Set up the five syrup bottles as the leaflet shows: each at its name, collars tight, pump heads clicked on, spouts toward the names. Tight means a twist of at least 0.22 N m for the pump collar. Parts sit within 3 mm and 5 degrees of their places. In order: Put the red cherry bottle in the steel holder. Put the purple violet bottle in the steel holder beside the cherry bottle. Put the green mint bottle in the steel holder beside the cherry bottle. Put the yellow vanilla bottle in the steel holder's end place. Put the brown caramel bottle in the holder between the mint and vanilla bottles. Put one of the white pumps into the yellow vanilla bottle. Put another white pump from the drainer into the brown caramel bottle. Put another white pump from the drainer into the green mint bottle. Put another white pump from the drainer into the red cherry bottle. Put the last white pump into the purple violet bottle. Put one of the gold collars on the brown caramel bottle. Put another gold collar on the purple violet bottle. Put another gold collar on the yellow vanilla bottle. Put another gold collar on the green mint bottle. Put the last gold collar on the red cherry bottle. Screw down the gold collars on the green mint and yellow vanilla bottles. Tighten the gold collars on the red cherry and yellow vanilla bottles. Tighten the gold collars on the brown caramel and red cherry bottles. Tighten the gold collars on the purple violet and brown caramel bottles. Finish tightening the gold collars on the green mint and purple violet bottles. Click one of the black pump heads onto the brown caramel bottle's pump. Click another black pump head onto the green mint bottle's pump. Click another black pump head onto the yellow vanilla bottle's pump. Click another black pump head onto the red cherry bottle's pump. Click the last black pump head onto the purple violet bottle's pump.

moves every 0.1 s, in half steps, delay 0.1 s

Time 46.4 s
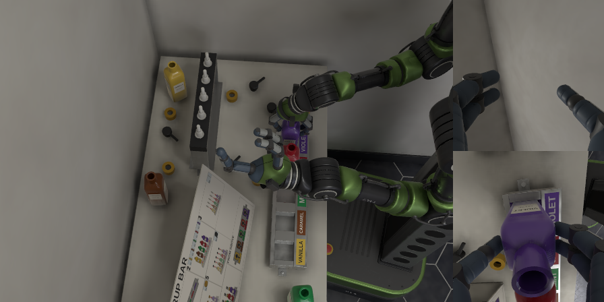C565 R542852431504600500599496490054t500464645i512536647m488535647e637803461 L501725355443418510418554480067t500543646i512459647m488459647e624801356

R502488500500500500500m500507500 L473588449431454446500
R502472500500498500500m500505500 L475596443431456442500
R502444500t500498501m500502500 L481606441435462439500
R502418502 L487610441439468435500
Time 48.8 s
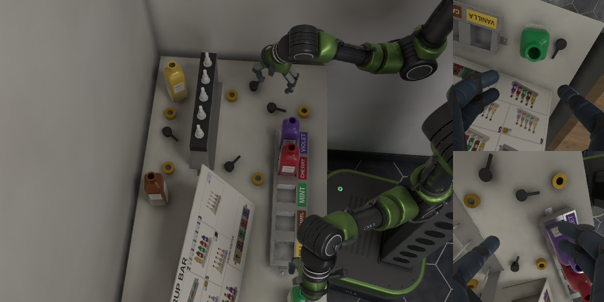C565 R530830458504600499593496463068t500457646i512542647m488542647e625802460 L541826308493600503510503401068t500543646i512458647m488458647e615802361

L516526501
hold
hold
hold
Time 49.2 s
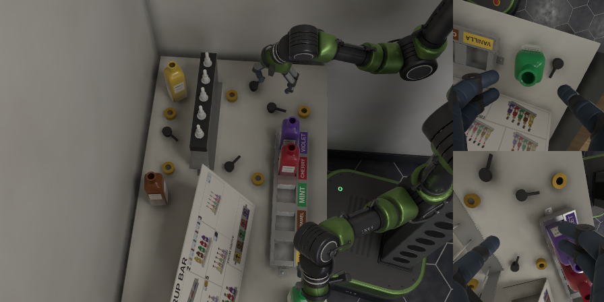C565 R530830458504600499593496463068t500457646i512542647m488542647e625802460 L544831308500600504510504401068t500543646i512458647m488458647e615802361

hold
L500508500498502500500
L498518500498506502500
L496538500498508502500
L498552502
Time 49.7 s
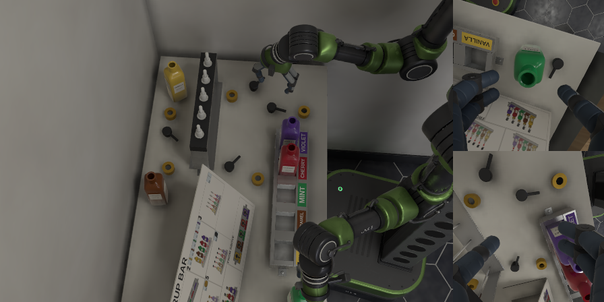C565 R530830458504600499593496463068t500457646i512542647m488542647e625802460 L544833307500600503508503400068t500543646i512458647m488458647e616802361

L500564502500504500500
L502568502
L502568500
L502566500
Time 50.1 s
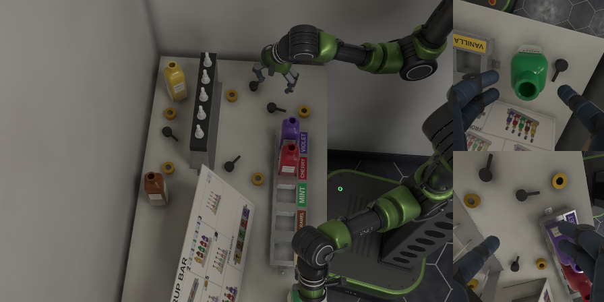C565 R530830458504600499593496463068t500457646i512542647m488542647e625802460 L543843308500600503505503400068t500543646i512458647m488458647e618801362

L502556500
L502542500
hold
L502510500
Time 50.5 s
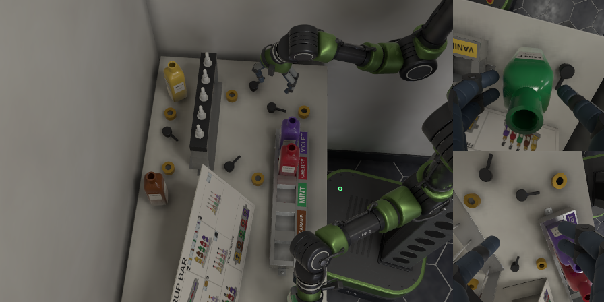C565 R530830458504600499593496463068t500457646i512542647m488542647e625802460 L543853307500600503505503400068t500543646i512458647m488458647e619801363

hold
hold
hold
Lt500496500i500504500m500504500
Lt500495500i500505500m500505500
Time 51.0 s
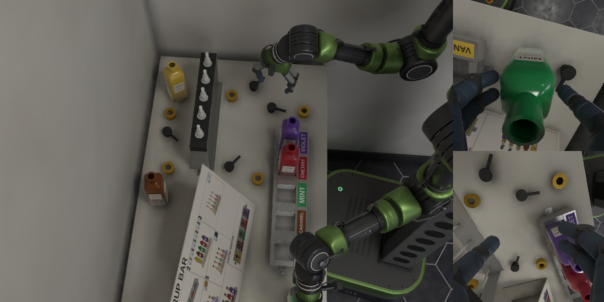C565 R530830458504600499593496463068t500457646i512542647m488542647e625802460 L543853307500600503505503400066t500542646i512459647m488459647e619801363

Lt500495500i500505500m500505500
Lt500495500i500505500m500505500
Lt500495500i500505500m500505500
Lt500495500i500505500m500505500
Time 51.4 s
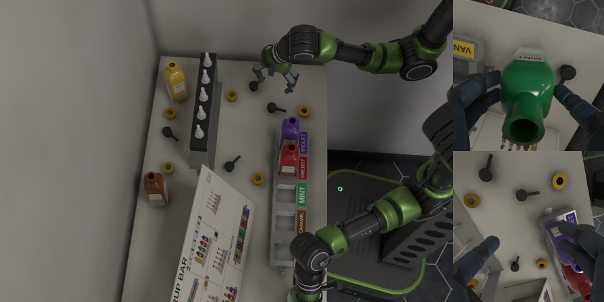C565 R530830458504600499593496463068t500457646i512542647m488542647e625802460 L543853308500600503505503400055t500536646i512464647m488464647e619801363

Lt500495500i500499500m500500499
L502498500t500495499i500503499m500503499
Lt500486496i500512498m500512498
Lt500476492i500521495m500521495
L504496500t500474491i500523495m500523495
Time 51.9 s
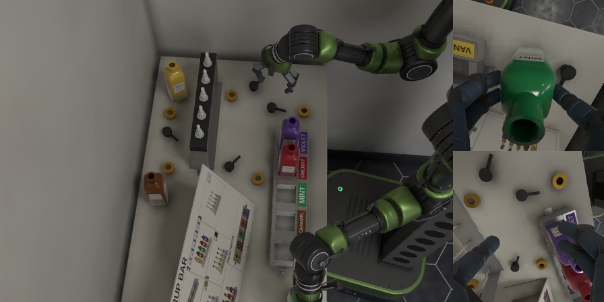C565 R530830458504600499593496463068t500457646i512542647m488542647e625802460 L543854307500600503505503400049t500532645i512465646m488466646e619801363

L504486500t500474491i500524494m500523494
L502470502
L498440504
L492414508500502500500
L479398517500510500500
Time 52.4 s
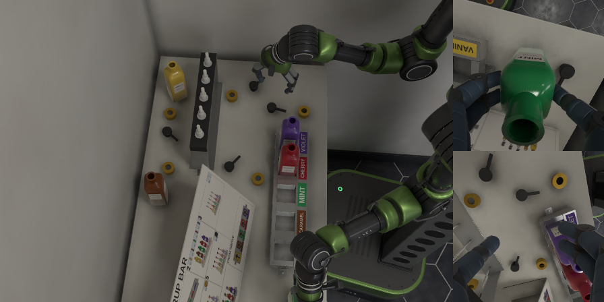C565 R530830458504600499593496463068t500457646i512542647m488542647e625802460 L543848308500600503505503400048t500532645i512466646m488466646e619801362

L464402530500518500500
L453420558498528500500
L450440582498536500500
L453458606500546500500
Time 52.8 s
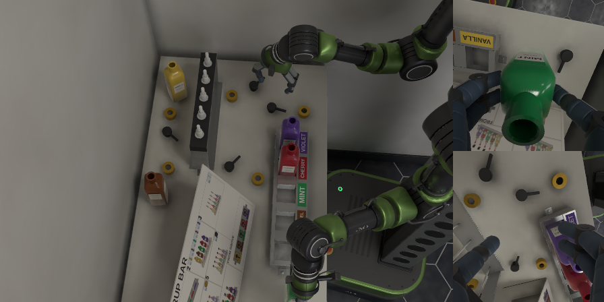C565 R530830458504600499593496463068t500457646i512542647m488542647e625802460 L537834314500600502494502400048t500532645i512466646m488466646e615802359

L456468620500552500500
L464476628502558502500
L473480633502564502500
L487482636502572500500
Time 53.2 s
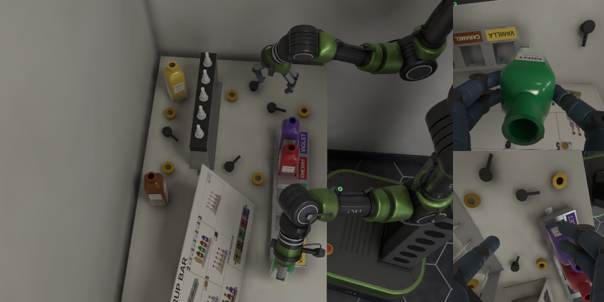C565 R530830458504600499593496463068t500457646i512542647m488542647e625802460 L529829333501600501465501406048t500531645i512466646m488466646e616802355

L499482636502580500500
L513482635502586500500
L525482633502590500500
L535484632504594500500
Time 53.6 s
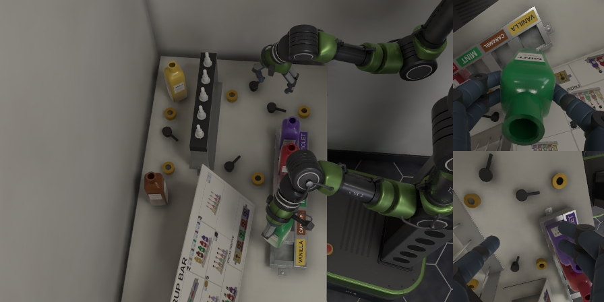C565 R530830458505600499593496463068t500457646i512542647m488542647e625802460 L529826356502600501427502432048t500531645i512466646m488466646e620801351

L542490630504596498500
L542506622504592498500
L541526610502584498500
L532552586502566500500
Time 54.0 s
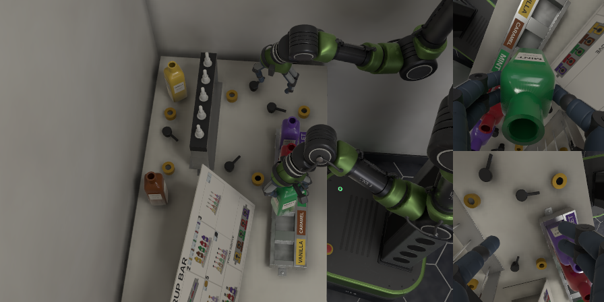C565 R530830458504600499593496463068t500457646i512542647m488542647e625802460 L535826377503600500402503479048t500531645i512466646m488466646e623800344

L525568559502550500500
L514566533502530500500
L509550516502516500500
L506528504502506500500
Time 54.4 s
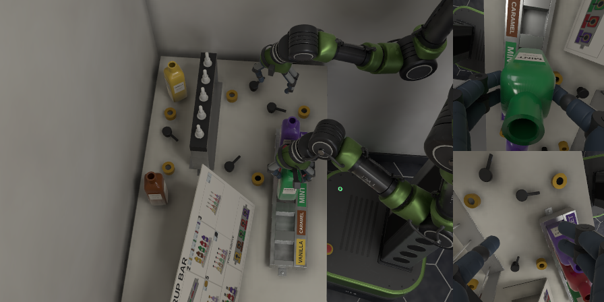C565 R530830458504600499593496463068t500457646i512542647m488542647e625802460 L538837387503600499400503507048t500531645i512466646m488466646e625799341

hold
L502500500
hold
hold
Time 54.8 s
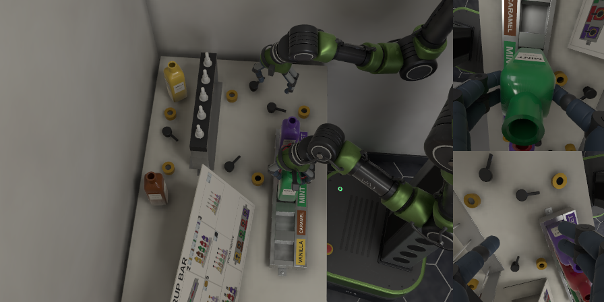C565 R530830458504600499593496463068t500457646i512542647m488542647e625802460 L539840387503600500400503509048t500531645i512466646m488466646e626799340

hold
L502502502500502500500
L502510504
L502518504
L502522504
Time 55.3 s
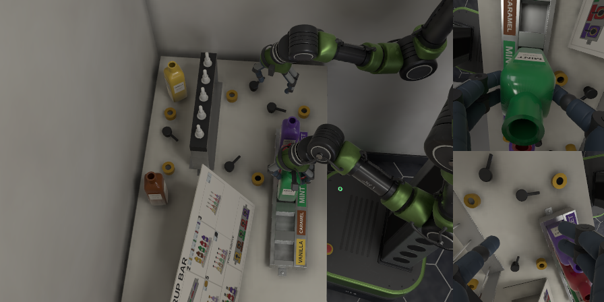C565 R530830458504600499593496463068t500457646i512542647m488542647e625802460 L538841388503600500400503509048t500531645i512466646m488466646e626799340

L502526502
L502528502500500498500
L500530502
L500530502498500498500
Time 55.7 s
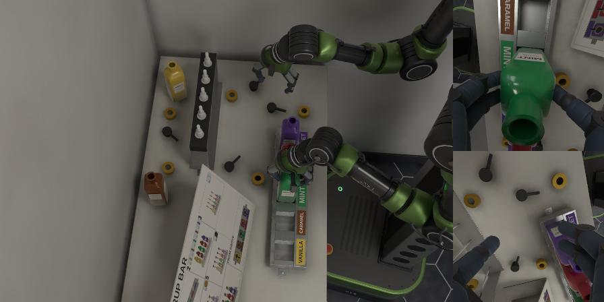C565 R530830458504600499593496463068t500457646i512542647m488542647e625802460 L538846388504600500401504509048t500531645i512466646m488466646e626799340

L500528502
L502524500
L502514500
hold
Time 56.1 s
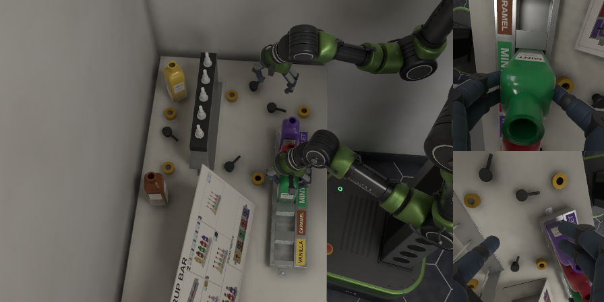C565 R530830458504600499593496463068t500457646i512542647m488542647e625802460 L538852388504600499401505510048t500531645i512466646m488466646e626799340

L502498500
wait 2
L502500500t500487497i500512498m500512498
L502500500500502500500t500501500i500501500m500501500
Lt500501500i500499500m500499500
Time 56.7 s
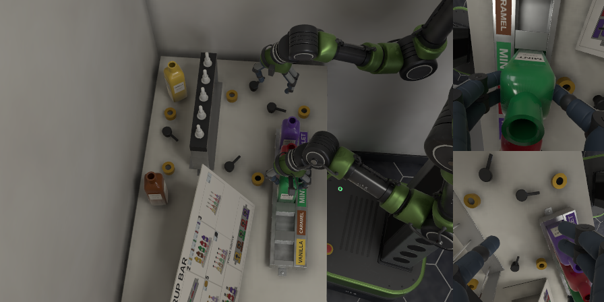C565 R530830458504600499593496463068t500457646i512542647m488542647e625802460 L538852388504600499401504510050t500532645i512465647m488465646e626799340

Lt500502500i500497500m500497500
L502500500500502500500t500503500i500497500m500497500
L502498500t500506500i500496500m500495500
L502486500500500500500t500506500
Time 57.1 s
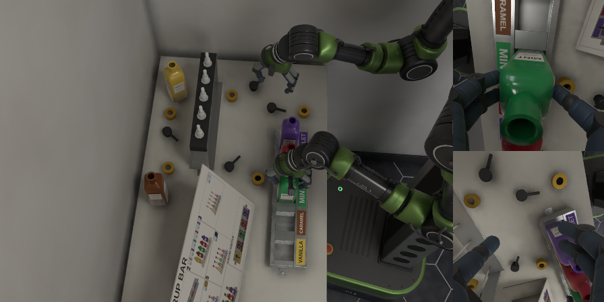C565 R530830458504600499593496463068t500457646i512542647m488542647e625802460 L538852388504600499401504511058t500536645i512461647m488462646e626799340

L502470500500498500500i500499500m500499500
L502440500
L502416500502496500500t500501501
L504398496512482501500
